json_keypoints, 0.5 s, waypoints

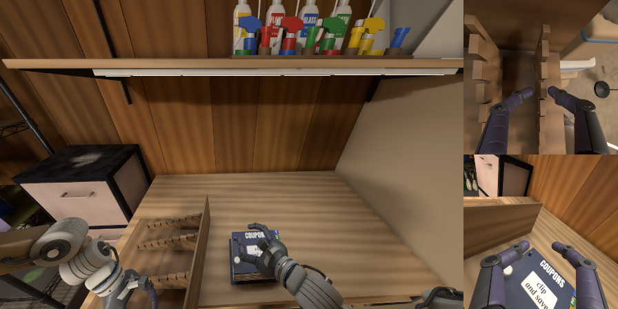R 390 -59 1017, 79 50 -36, 61 -72 33, 36, tips 0 -27 146, 0 26 147. L 237 219 906, -21 -43 -88, -98 5 21, 22, tips 0 20 146, 0 -19 147. Base. Head -2 32. Camera 105 -2 1504, 85 -3 -53, -3 -100 0
{"right": {"points": [295.0, -118.0, 1060.3, 372.6, -38.1, 1007.5, 406.8, -78.9, 1026.3], "thumb": [0.0, -26.8, 146.0], "index": [0.0, 26.3, 146.9]}, "left": {"points": [261.5, 270.2, 1011.8, 216.1, 219.8, 910.6, 257.1, 217.9, 901.9], "thumb": [0.0, 19.7, 146.1], "index": [0.0, -18.9, 146.6]}, "base": [0.0, 0.0, 0.000], "head": [-0.033, 0.559]}

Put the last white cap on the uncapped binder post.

{"right": {"points": [294.8, -118.1, 1060.4, 372.4, -38.2, 1007.6, 406.6, -78.9, 1026.4], "thumb": [0.0, -27.3, 146.0], "index": [0.0, 26.1, 147.0]}, "left": {"points": [324.0, 267.0, 1008.0, 282.5, 215.7, 906.2, 317.2, 214.5, 898.9], "thumb": [0.0, 17.7, 145.4], "index": [0.0, -19.4, 146.9]}, "base": [0.1, 0.1, 0.000], "head": [-0.032, 0.560]}
